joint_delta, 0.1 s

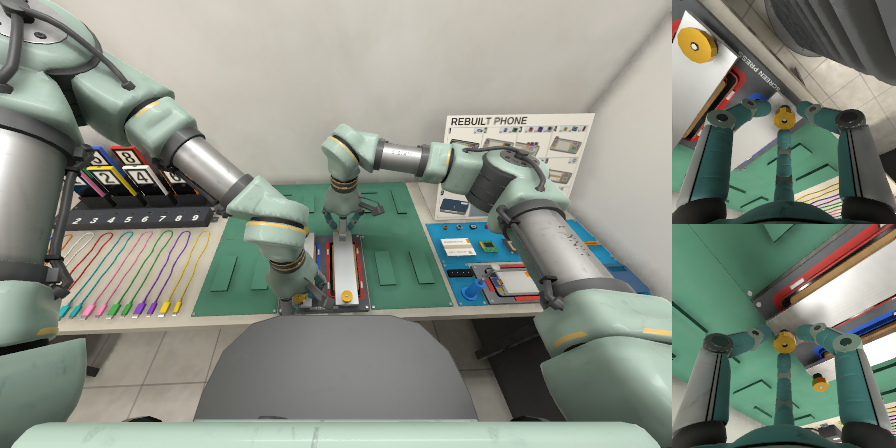R joints 86 15 -88 90 -130 111 101, 506 -18 56, 0 0 -100, -47 88 0, 34, tips 0 -25 147, 22 12 147, -22 13 147. L joints 118 16 -127 138 -108 60 -95, 312 80 55, 0 -1 -100, -97 22 -1, 35, tips 0 25 147, 22 -13 147, -22 -13 146. Torso joints 293. Base. Head 0 48. Camera 105 0 523, 67 0 -75, 0 -100 0

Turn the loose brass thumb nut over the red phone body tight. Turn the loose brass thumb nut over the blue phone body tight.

R532499450498561441164499i500500500m500500500 L464522542500475565845499t500500499i500500500m500500500 B500500500
